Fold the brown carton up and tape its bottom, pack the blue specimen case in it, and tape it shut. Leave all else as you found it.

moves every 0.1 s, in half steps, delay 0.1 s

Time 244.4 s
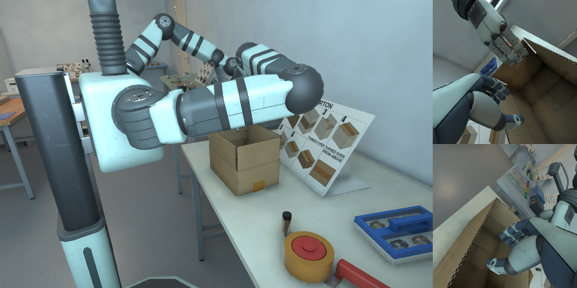C522 R510570461499600500486500599040t513513605i518565605m503566605r490567603e533523374 L521570489500600500453500588040t513487605i518435605m503435605r489434602e449487511

R472556499e504538511 L520556496
R470532489 L523532507
R467514487 L525514511
R466508484 L525506511
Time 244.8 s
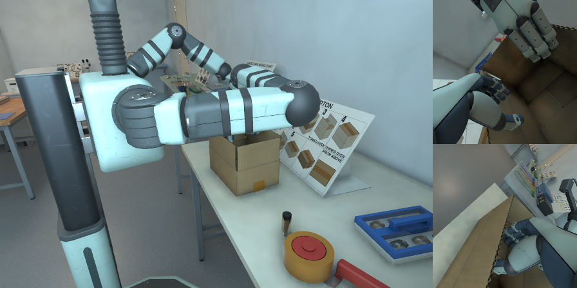C522 R504583462500600500486500599040t513513605i518565605m503566605r490567603e534530378 L526583488500600500454500589040t513487605i518435605m503435605r489434602e457495511

R464508484 L526506513500498500500
R466508484 L526506513
R468508485t506498500 L526506513
R475506489t509497501 L519504512
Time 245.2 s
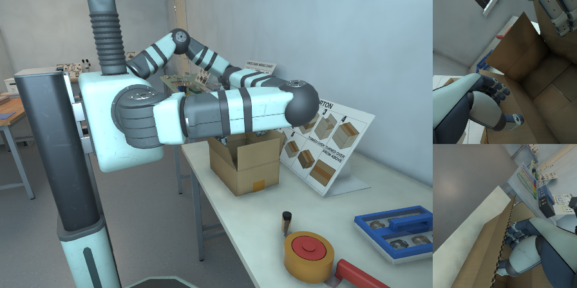C522 R497584459501600500486500599038t506515604i518565605m503566605r490567603e534530378 L531584490500600499454500589040t513487605i518435605m503435605r491434602e461499511

R483504493t510496501 L512502508
Rt512495501
Rt513495501
Rt514495501 Lr497500500
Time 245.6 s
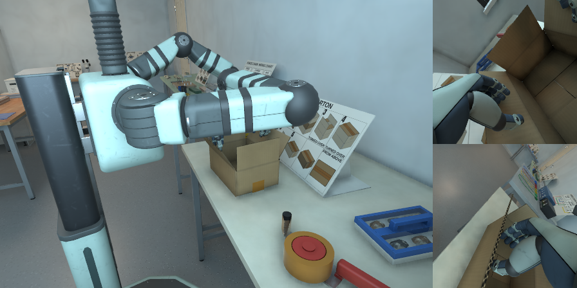C522 R495585458501600501486499599038t506516604i518566605m503566605r490567603e533530379 L534585491500600499454500589040t513487605i518435605m503435605r492434602e462502511

R494502495t514494501
Rt515494501
Lr497501500
Rt514494500 Lr496501500
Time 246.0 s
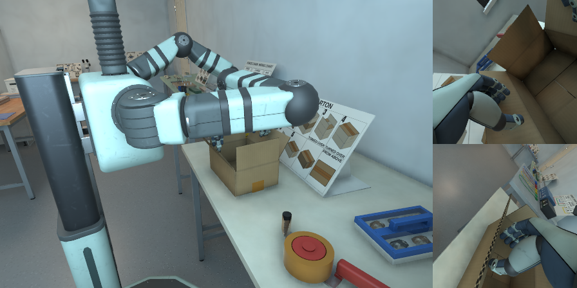C522 R494584458501600501486499599039t510514604i518566605m503566605r490567603e533530379 L534585491500600500454500589040t513487605i518435605m503435605r491433602e462502511

hold
Lr496501500
Lr496501500
R498500499t509497500 L500498503
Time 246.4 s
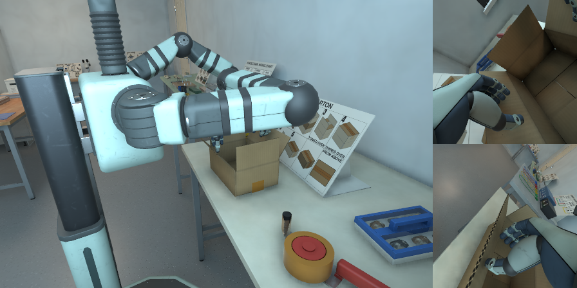C522 R494584458501600501486500599041t515512604i518566605m503566605r490567603e533530379 L534585491500600500454500589040t513487605i518435605m503435605r490434602e462502511

R507498504t508497500 L489496498
R522494509 L474490493
R539488516t505499500e500506494 L457480489
R554480521 L447470488
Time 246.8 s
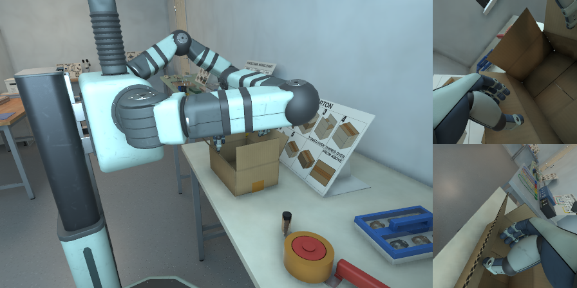C522 R497584459500600500486500599043t519510604i518566605m503566605r490567603e533529378 L532584490500600500454500589040t513487605i518435605m503435605r488434602e461499511

R556460515 L447444496r501501500
R554438505t494502500 L451424507500498500500r502500500
R555426489t491503500 L450422520498492499500r503500500
R557424475497500500500 L448432532497484497500r502499500
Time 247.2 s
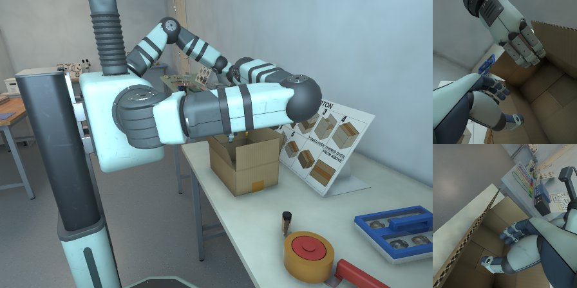C522 R509576462500600500486500599043t521510605i518566605m503566605r490567603e533526376 L522573489501600500452500588040t513487605i518435605m503435605r488435602e450487511

R558436458496498499500e491472465 L445448545494474495500
R560454444491498498500t498501500 L438462552492466493500
R565464435491498498500e486470453 L435466555494462492500e398482528
R566468431490498499500e480458453 L435468555494460492500e397488524
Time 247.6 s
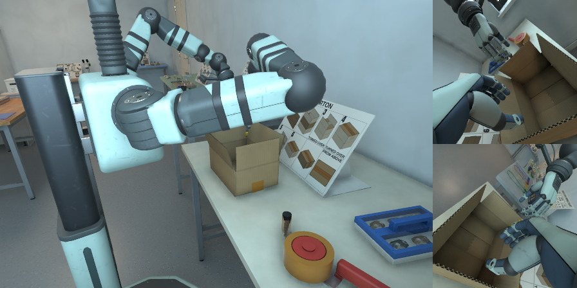C522 R522563453501600497485504599041t513512604i518566605m503566605r490567603e531519367 L510561498505600496437506577040t513487605i518435605m503435605r490434602e432479515

R565468429489498498500e476452458 L435468555491462492500e399492515
R561470434490498496500e475450468 L439470551492464493500e407496506
R544480453494498498500e480464480 L457480537495474496500
R525488471e488478492 L476490521497486497500
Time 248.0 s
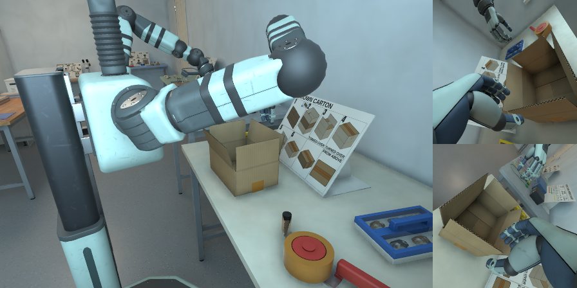C522 R536556438502599489483511598040t513513604i518566605m503566605r490567603e526509358 L496554510513599493418514555040t513487605i518435605m503435605r490434602e409477518

R516492482497500500500 L488502514497490500500e526470459
R515494483496500499500 L489500512498490499500e583438405
R514494481e494486500 L486488509500490497500e579450410
R514492481e493484499 L483482507500492497500e530480457
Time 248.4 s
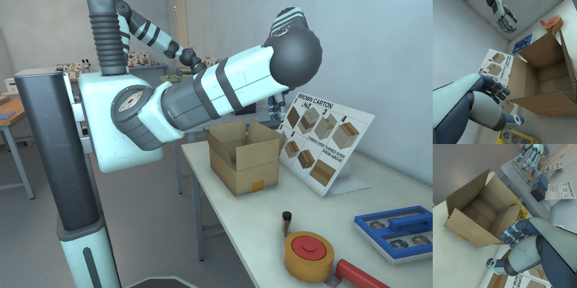C522 R541554434502599487482513598040t513513604i518566605m503566605r490567603e524506356 L492553515515599493413517547040t513487605i518435605m503435605r490434602e412471508

R512490484498500499500e493486499 L481488510497492497500e498494490
R509490487e495486503 L480492514497492497500e494498498
R513490485496498499500e495486503 L481492518497490497500e495496493
R522488474496498499500e490480505 L479490521497486497500e500494484
